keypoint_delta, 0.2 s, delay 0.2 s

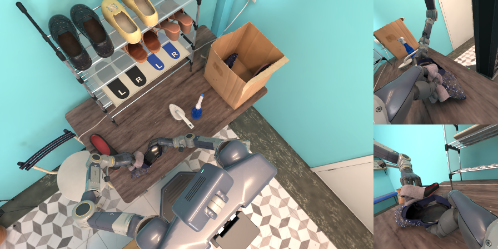R -130 1421 267, -64 55 -54, -76 -34 55, 49, tips 17 15 125, 20 79 126, 4 79 126, -12 78 122, -28 73 109. L -257 1396 179, 25 96 -14, -89 17 -42, 0, tips 24 -70 111, 18 -84 126, 5 -35 119, -12 -61 122, -27 -63 109. Base. Camera 1467, 5 95 30, 100 -5 0

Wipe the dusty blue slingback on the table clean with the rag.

R495501503495492502517510489t503552479i500470492m500484496r500494499l501497500 L512479497486503510486504509t497491493i502516499m500500500r500500500 B500500500
